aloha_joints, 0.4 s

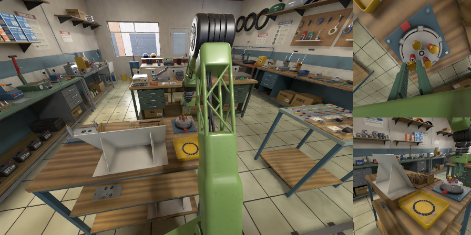R joints 18 30 103 0 48 -167, 775 -237 121, 0 0 -100, 53 85 0, 20. Torso joints 540. Base. Head -22 32. Camera 23 161 623, 78 -31 -54, -37 -93 0
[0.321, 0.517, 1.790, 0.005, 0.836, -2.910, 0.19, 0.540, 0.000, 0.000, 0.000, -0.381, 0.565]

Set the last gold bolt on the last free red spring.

[0.318, 0.522, 1.794, 0.002, 0.827, -2.914, 0.00, 0.540, 0.000, 0.000, 0.000, -0.381, 0.565]
